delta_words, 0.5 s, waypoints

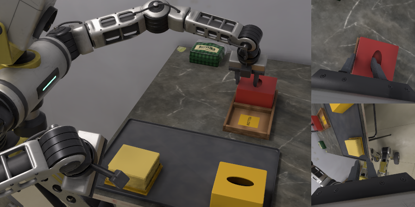R -108 585 646, 17 79 59, -22 62 -75, 20. L 305 683 1206, 14 91 39, 95 -1 -32, 46. Base. Camera 756, 0 54 84, 100 -1 0

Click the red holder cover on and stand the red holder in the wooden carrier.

R right 0 tipaway 0 L left 1 up 8 near 3 tipaway 0 open 16
